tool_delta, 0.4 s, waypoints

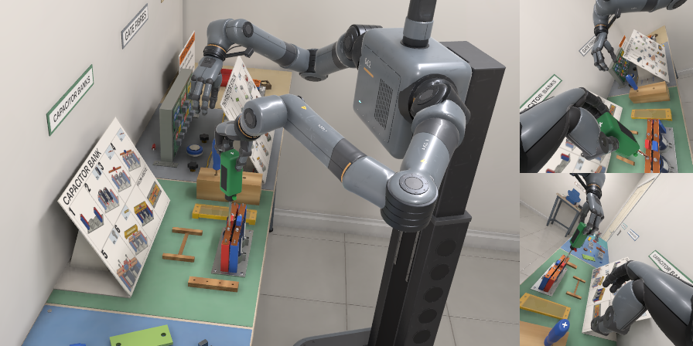R -102 755 1573, -6 98 -20, -33 -21 -92, 59, tips 17 9 124, 27 84 125, 6 84 125, -13 40 66. L -20 750 1282, -9 99 10, 56 14 -82, 36, tips 17 -20 123, 26 -72 124, 6 -72 124, -14 -43 56. Base. Camera 1056, 3 52 85, 100 -6 0

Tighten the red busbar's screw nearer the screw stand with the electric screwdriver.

R500500500500500500501t500499500i500500500m500500500r500500500 L500499496501500500485t506455481i499524492m500521492r500501500 B500500500
